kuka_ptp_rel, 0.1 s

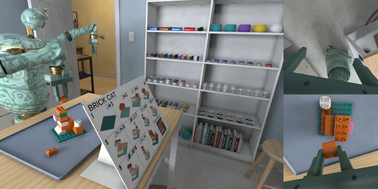R joints 123 96 -98 124 -130 127 27, 358 -448 157, 1 -1 -100, -70 -72 0, 30. L joints 139 61 -106 99 157 -130 99, 479 352 274, -1 0 -100, 23 -97 -1, 110. Torso joints 232. Base. Camera 568 -1284 462, 20 92 -34, 98 -20 2

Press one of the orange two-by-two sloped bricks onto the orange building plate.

R: PTP_REL {A1 1.74, A2 1.14, A3 -1.17, A4 -0.89, A5 -1.15, A6 1.04, A7 1.29}
R: GRIP(0.0)
L: PTP_REL {A1 -0.22, A2 -0.06, A3 0.03, A4 -0.11, A5 -0.16, A6 0.12, A7 -0.14}
